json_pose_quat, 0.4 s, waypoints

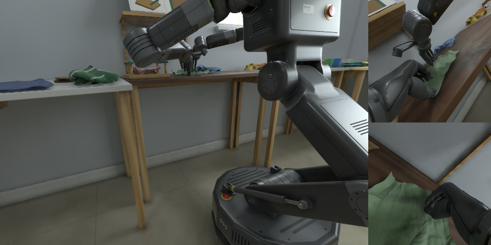R 689 69 798, 27 -2 -96, 96 -10 27, 4, tips 15 37 125, 21 56 126, 4 56 125, -13 57 122, -28 59 109. L 514 156 805, 47 -28 -84, -73 42 -55, 25, tips 15 -27 124, 21 -67 125, 4 -67 125, -13 -67 122, -28 -69 109. Base. Camera -452 625 848, 87 -38 -32, -41 -91 -3
{"right": {"position": [0.689, 0.069, 0.798], "rotation": [0.100, 0.734, 0.665, 0.094], "gripper": 0.004, "thumb": [0.015, 0.037, 0.125], "index": [0.021, 0.056, 0.126], "middle": [0.004, 0.056, 0.125], "ring": [-0.013, 0.057, 0.122], "little": [-0.028, 0.059, 0.109]}, "left": {"position": [0.514, 0.156, 0.805], "rotation": [0.140, -0.481, 0.829, -0.248], "gripper": 0.025, "thumb": [0.015, -0.027, 0.124], "index": [0.021, -0.067, 0.125], "middle": [0.004, -0.067, 0.125], "ring": [-0.013, -0.067, 0.122], "little": [-0.028, -0.069, 0.109]}, "base": [0.000, 0.000, 0.000]}

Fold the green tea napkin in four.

{"right": {"position": [0.710, 0.052, 0.798], "thumb": [0.015, 0.037, 0.124]}, "left": {"position": [0.515, 0.155, 0.803], "gripper": 0.032, "thumb": [0.015, -0.022, 0.124], "ring": [-0.013, -0.067, 0.121]}, "base": [0.000, 0.001, 0.000]}
